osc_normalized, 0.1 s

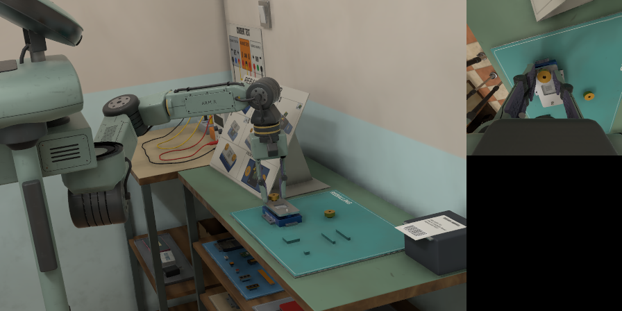R 655 136 60, 0 0 -100, 97 -23 0, 32. Camera 111 -1446 638, 26 92 -27, 95 -30 -11

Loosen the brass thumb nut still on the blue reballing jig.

[0.003, -0.003, 0.000, -0.001, 0.000, -0.338, 0.46]
